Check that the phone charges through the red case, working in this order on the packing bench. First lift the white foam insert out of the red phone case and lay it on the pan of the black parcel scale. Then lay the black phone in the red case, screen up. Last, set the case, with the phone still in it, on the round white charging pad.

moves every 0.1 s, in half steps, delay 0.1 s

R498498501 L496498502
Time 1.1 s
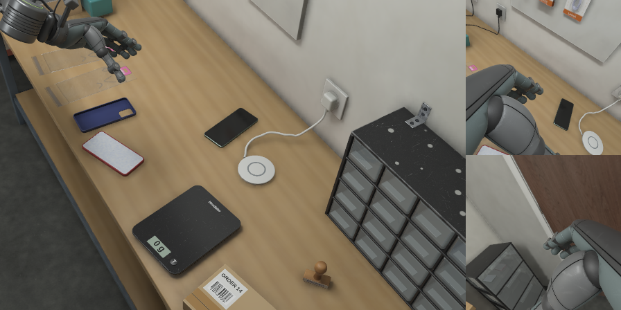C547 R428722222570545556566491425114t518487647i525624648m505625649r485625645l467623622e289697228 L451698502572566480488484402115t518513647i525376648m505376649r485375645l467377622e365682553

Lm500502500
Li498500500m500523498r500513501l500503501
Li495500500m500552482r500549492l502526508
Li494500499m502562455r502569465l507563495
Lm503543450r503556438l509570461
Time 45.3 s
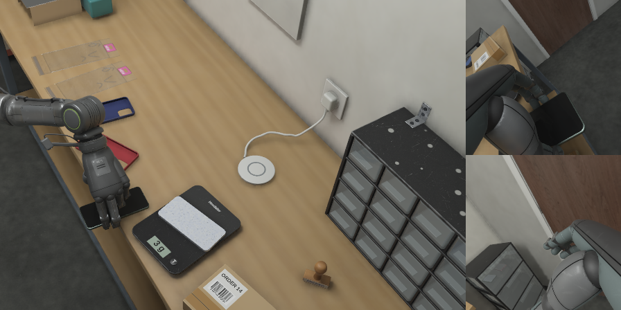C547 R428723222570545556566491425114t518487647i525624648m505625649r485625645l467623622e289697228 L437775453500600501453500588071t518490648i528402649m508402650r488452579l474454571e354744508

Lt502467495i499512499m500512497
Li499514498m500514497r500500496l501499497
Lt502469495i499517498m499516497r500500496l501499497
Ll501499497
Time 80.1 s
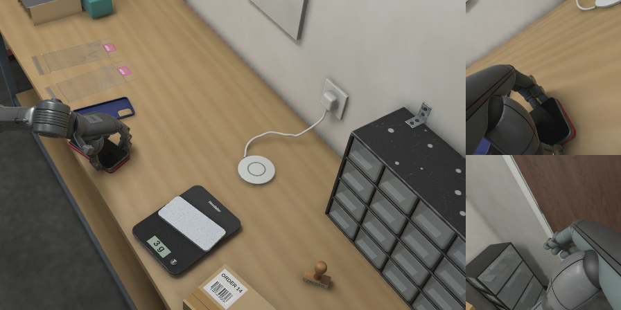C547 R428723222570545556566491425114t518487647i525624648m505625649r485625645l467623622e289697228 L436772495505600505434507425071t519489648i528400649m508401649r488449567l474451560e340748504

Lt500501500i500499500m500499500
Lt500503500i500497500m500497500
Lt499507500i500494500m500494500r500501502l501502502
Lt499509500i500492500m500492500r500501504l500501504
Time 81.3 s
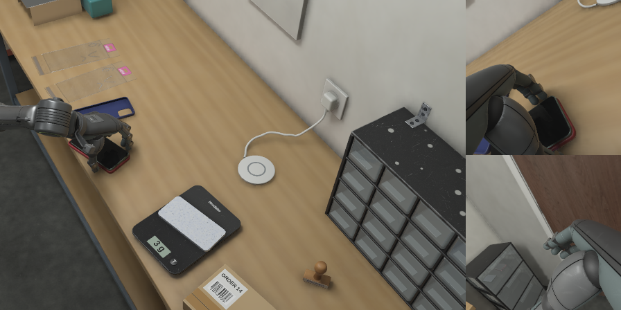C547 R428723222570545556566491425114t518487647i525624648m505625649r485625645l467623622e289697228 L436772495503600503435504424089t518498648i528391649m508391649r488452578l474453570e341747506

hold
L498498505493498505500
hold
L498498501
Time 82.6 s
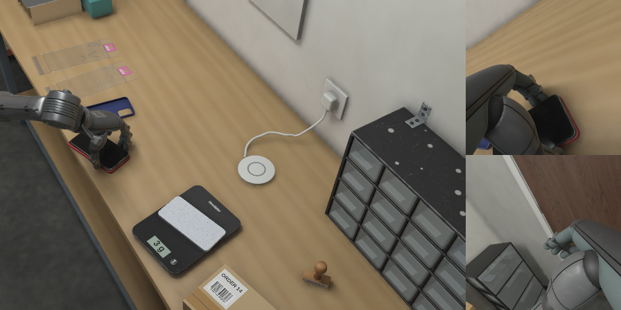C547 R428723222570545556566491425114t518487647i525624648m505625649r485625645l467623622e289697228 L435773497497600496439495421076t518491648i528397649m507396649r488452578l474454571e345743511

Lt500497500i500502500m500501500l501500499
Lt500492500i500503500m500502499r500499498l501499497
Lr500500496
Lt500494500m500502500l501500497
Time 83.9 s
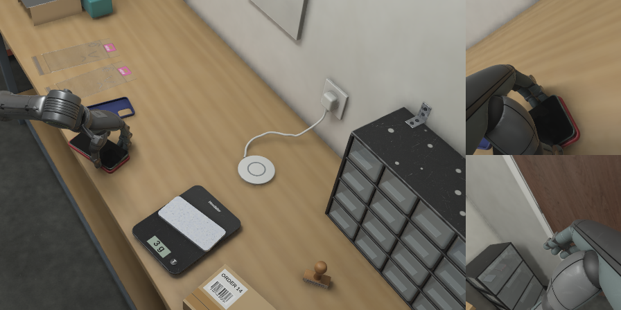C547 R428723222570545556566491425114t518487647i525624648m505625649r485625645l467623622e289697228 L435772497497600496439495421072t518489648i529399649m507399649r489452570l474452564e345743512

Lt500501500i500499500m500499500
Li500498500m500498500
Lt500504500i500496500m500496500
Lt500504500i500497500m500497500
Lm500499500
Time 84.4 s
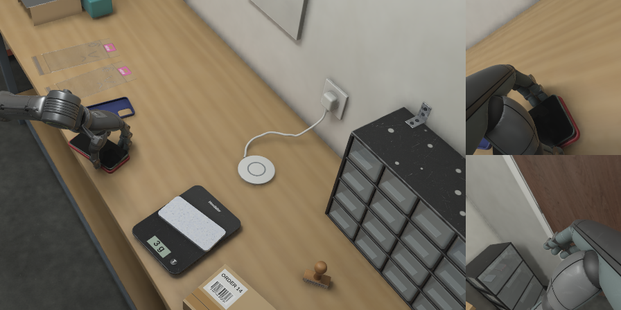C547 R428723222570545556566491425114t518487647i525624648m505625649r485625645l467623622e289697228 L435773497497600496439495421080t518492648i529395649m507395649r489452572l474452565e345743512

Lr500500502l500500502
L502488504501500497500l501502503
L507466506503500497500r500500502l501502503
L516458513508500494500r500500502l501501503
L526466521513500490500r500500502
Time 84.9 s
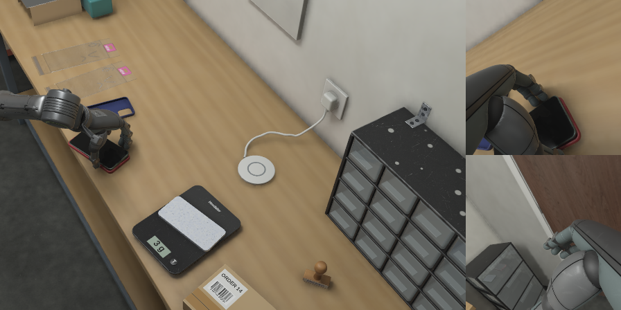C547 R428723222570545556566491425114t518487647i525624648m505625649r485625645l467623622e289697228 L435771497498600497439496421082t518494648i529394649m507394649r489453574l475454568e345743512

L528486525513500490500r500500503l500500502
L525506522511500491500
L515516515r499500502l500499501
L504522509
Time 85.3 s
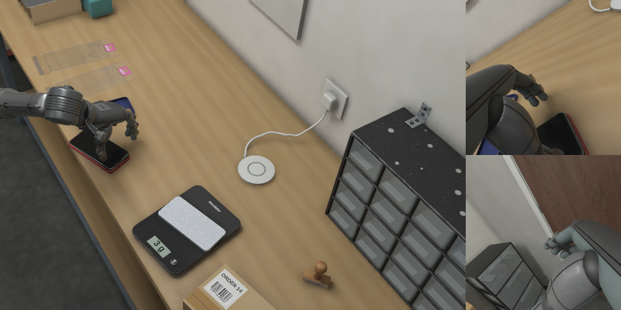C547 R428723222570545556566491425114t518487647i525624648m505625649r485625645l467623622e289697228 L440767501503600504439505421082t518494648i529394649m507394649r489453577l475454570e348742512

L498520505
L493522503
L491526504
L489530505
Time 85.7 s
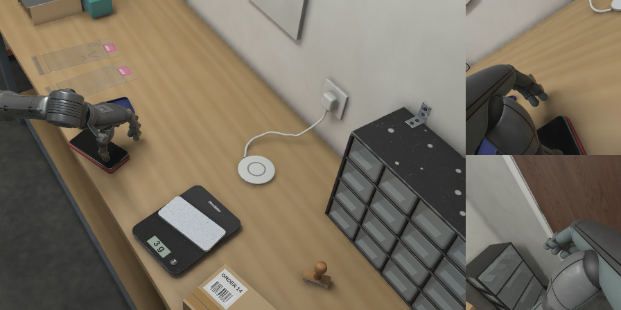C547 R427723222570544556566491425114t518487647i525624648m505625649r485625645l467623622e289697228 L441769501504600504439506421082t517494648i529394649m507394649r488453578l475453571e347743512

hold
L492526506
L494520507506500498500t500502501
L496514506t500503501
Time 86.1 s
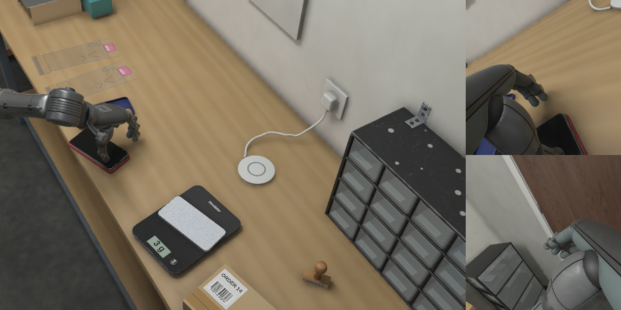C547 R427723222570544556566491425114t518487647i525624648m505625649r485625645l467623622e289697228 L440769501503600502439504421080t519492648i529394649m507394649r488453578l475453571e347742513

L496512506t499503501
L497512503
Lt498503500
hold
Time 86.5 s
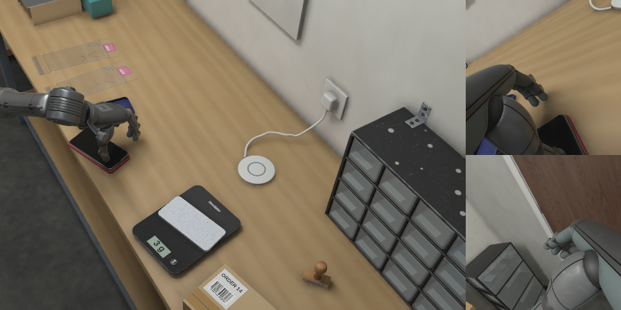C547 R428723222570545556566491425114t518487647i525624648m505625649r485625645l467623622e289697228 L441769502503600503439504421082t519494649i529394649m507394649r488453578l475453571e347742513

hold
L493518505
L492524508t498503499
L491530510
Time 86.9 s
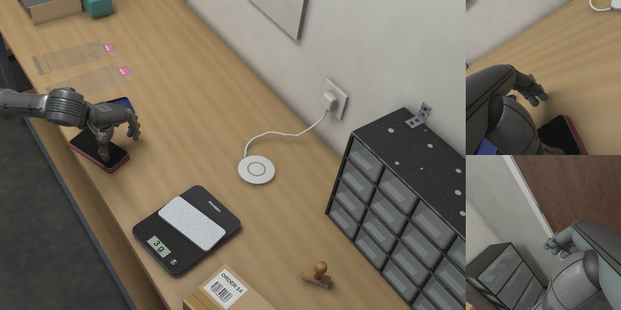C547 R427723222570544556566491425114t518487647i525624648m505625649r485625645l467623622e289697228 L441769501504600503439505421082t519494648i529394649m507394649r488453578l475453571e347742513

L489536511
L490540513t497502500
L488542514t496502501
L489542511t495502501
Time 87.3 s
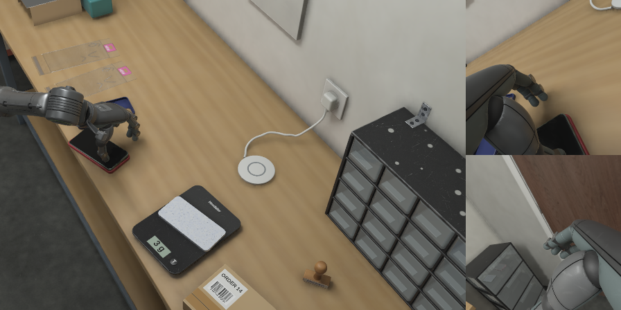C547 R427723222570544556566491425114t518487647i525624648m505625649r485625645l467623622e289697228 L440770502503600502439504421083t520495647i529394649m507394649r488453578l475453571e346741514

Lt494502501
L492534506t493502501
L494526502t492502501
L496520502
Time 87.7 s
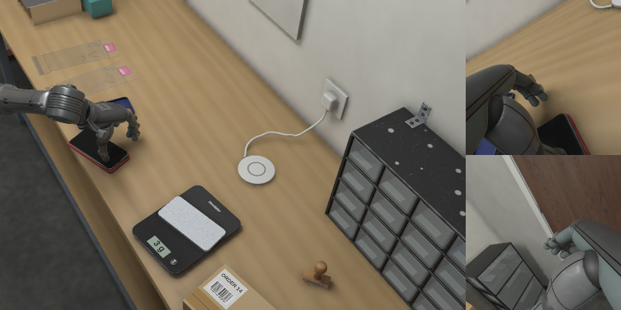C547 R427723222570544556566491425114t518487647i525624648m505625649r485625645l467623622e290697228 L440770502502600500439502421082t521494648i529394649m507394649r488453578l475453571e347740516

L496514502t491502500
L494512502
hold
Lt494501499
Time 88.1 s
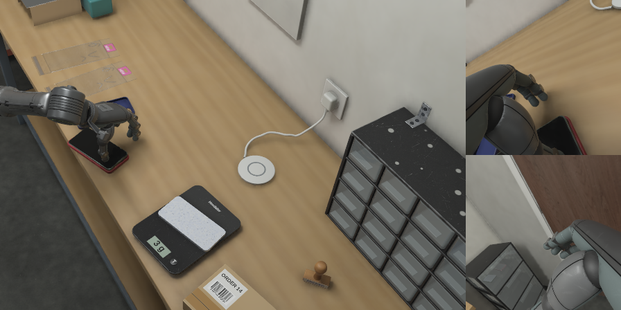C547 R428723222570545556566491425114t518487647i525624648m505625649r485625645l467623622e289697228 L441769502503600502439503421084t517495649i529394649m507394649r488453578l475453571e347741514

Lt495500499
hold
Lt497499499
L494510502
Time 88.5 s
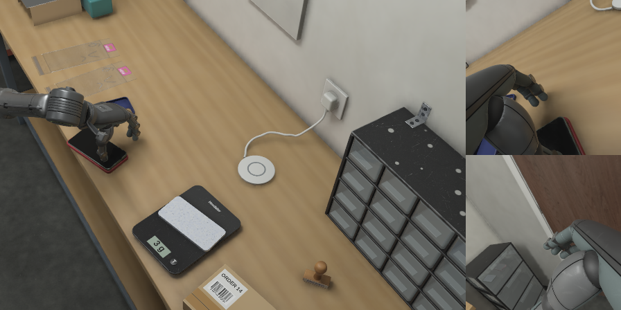C547 R427723222570545556566491425114t518487647i525624648m505625649r485625645l467623622e289697228 L440769502503600503439505421084t516496648i529394649m507394649r488453578l475453571e347742513

L493504503t498498500
L490496502
L490488502
L490482507t499498500
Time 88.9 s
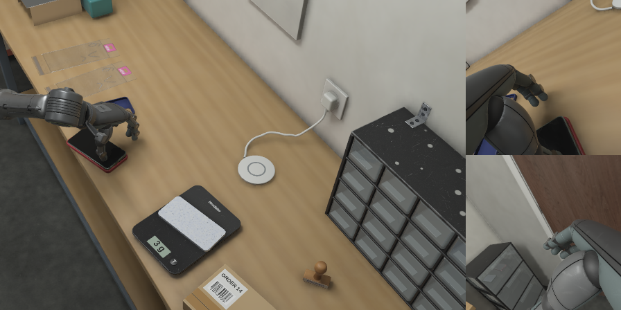C547 R428723222570545556566491425114t518487647i525624648m505625649r485625645l467623622e289697228 L440769502504600504439506421083t514495648i529394649m507394649r488453578l475453571e346743513

L485476517t502499500
L477476538502500499500t503500500
L465480560504500498500t503501500
L452488583
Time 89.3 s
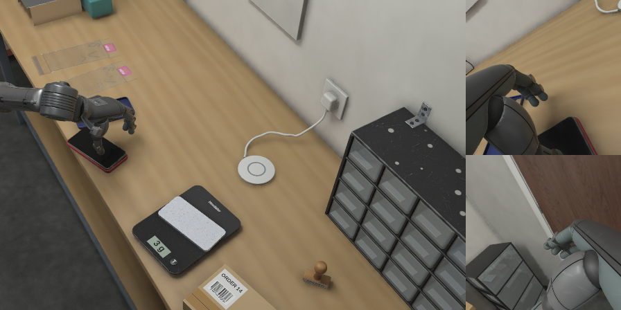C547 R428723222570545556566491425114t518487647i525624648m505625649r485625645l467623622e289697228 L437765505504600506439507421082t516494648i529394649m507394649r488453578l475453571e345740517

L443494596503500497500
L445502595
L452508581501500497500
L464514563
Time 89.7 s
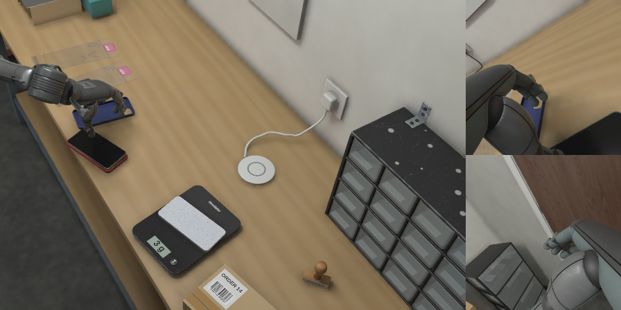C547 R427722223570545556566491425114t518487647i525624648m505625649r485625645l467623622e289697228 L429764521506600507439510421083t517494648i529394649m507394649r488453578l475453571e334725534

L474518541502500499500
L484522524
L492522512
L495522504
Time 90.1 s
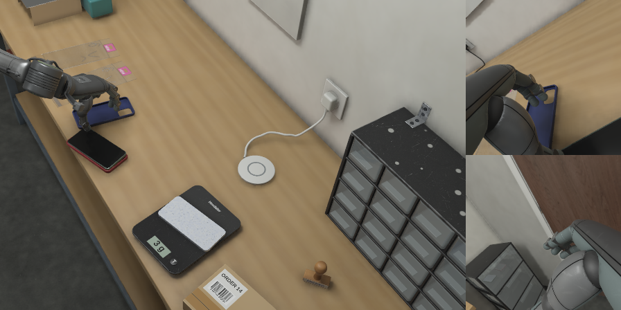C547 R428722222570545556566491425114t518487647i525624648m505625649r485625645l467623622e289697228 L425768527506599508439510421083t517494648i529394649m507394649r488453578l475453571e327717541

L496520500
L496524500
L496530500
L496532500t501502501
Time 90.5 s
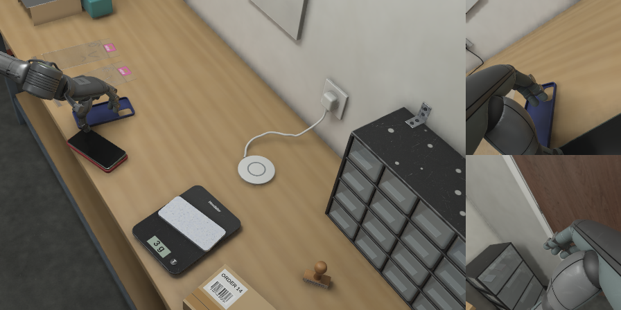C547 R427723222570544556566491425114t518487647i525624648m505625649r485625645l467623622e289697228 L424769527506600507439509421080t517492647i529394649m507394649r488453578l475453571e327718540

L494534502t502503501
L496530506t503505502
L498526510t504507501
L500520511t504508501
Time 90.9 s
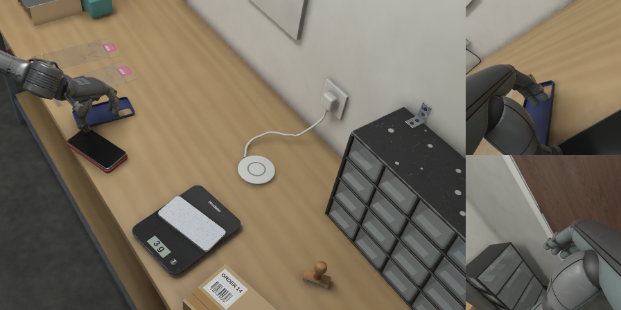C547 R427723222570544556566491425114t518487647i525624648m505625649r485625645l467623622e290697228 L424769526504600505438507421077t516489648i529394649m507394649r488453578l475453571e327717541

L499516509t504509501
L499512507
Lt504507500
hold
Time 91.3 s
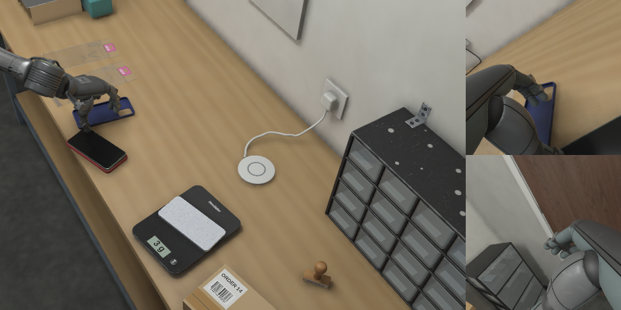C547 R428723222570545556566491425114t518487647i525624648m505625649r485625645l467623622e290697228 L424769527504600506439507421082t518494649i529394649m507394649r488453578l475453571e328716542

hold
hold
Lt502503500
hold
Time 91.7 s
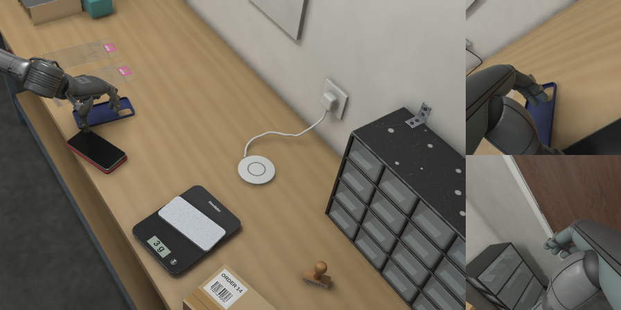C547 R427723222570544556566491425114t518487647i525624648m505625649r485625645l467623622e289697228 L424769527505600506439508421084t519496648i529394649m507394649r488453578l475453571e327717541

L496512502t502502500
L496506502
L494498502t501501499
L494490502t501500499
L492482497t499500500i500503500m500502500
L487478484503500497500t498495500i500505500m500505500
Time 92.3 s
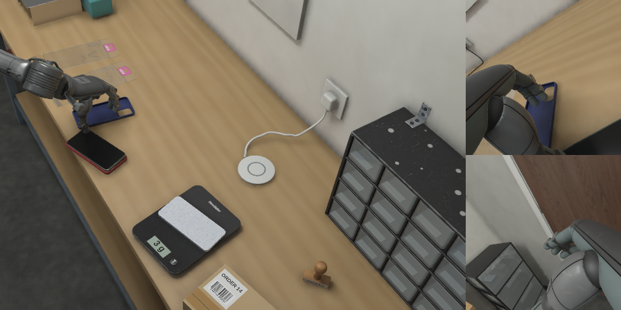C547 R428722222570545556566491425114t518487647i525624648m505625649r485625645l467623622e289697228 L424768527505600507439509421085t520497648i529394649m507394649r488453578l475453571e327717541

L474480465505500496500t498493500i500505500m500505500
L459488439507500495500i500505500m500505500
L446494423507498495500t500494500i500504500m500504500
L444504419507498495500t500499500i500501500m500501500
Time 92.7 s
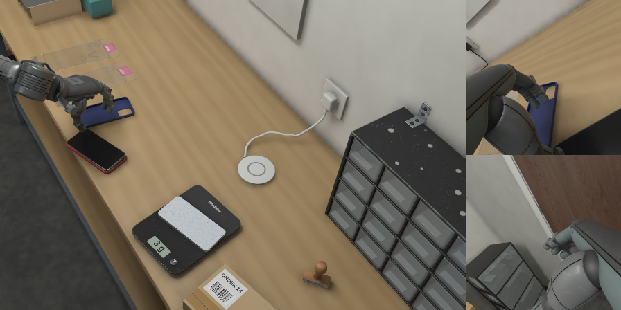C547 R428722223570545556566491425114t518487647i525624648m505625649r485625645l467623622e289697228 L421765522508599510439512422073t518491648i529400649m507400649r488453578l475453571e324720538

L451510430505498496500t500492500i499503500m500503500r500499499l500500499
L464520450t500498500i500501500m500501500r500499500l501500500
L476522469504500498500t500496500i500502500m500502500
L487516486502500499500t500501500i500499500m500499500r500500501l500500501
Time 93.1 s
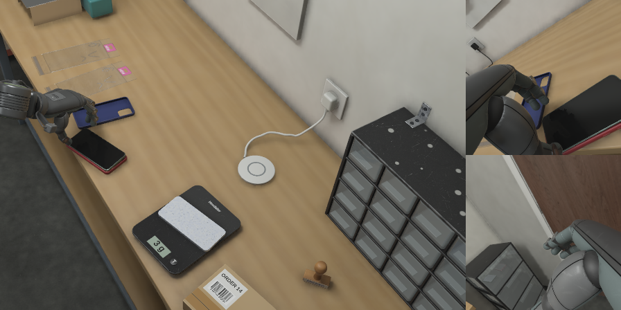C547 R427722222570545556566491425114t518487647i525624648m505625649r485625645l467623622e289697228 L413766510510599513440517422064t518485648i528404649m507403649r488452578l475453570e316736521

Lm500499500
hold
L498502501
Lm500501500
